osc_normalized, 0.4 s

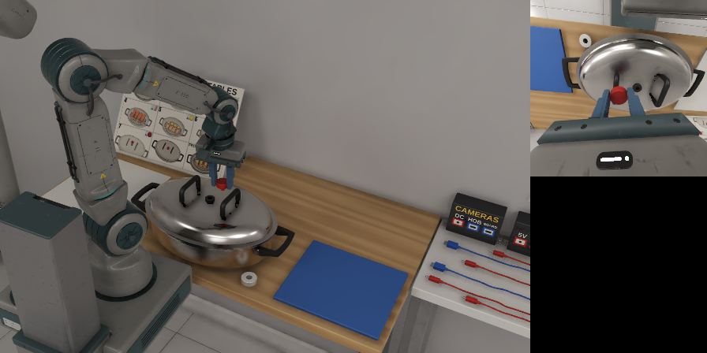R 316 -134 227, 10 1 -100, -13 99 0, 30. Base. Camera -764 -697 1067, 77 32 -56, 41 -91 4

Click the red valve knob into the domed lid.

[0.176, 0.289, -0.157, -0.010, -0.005, -0.222, 0.62, 0.000, 0.000, 0.000]
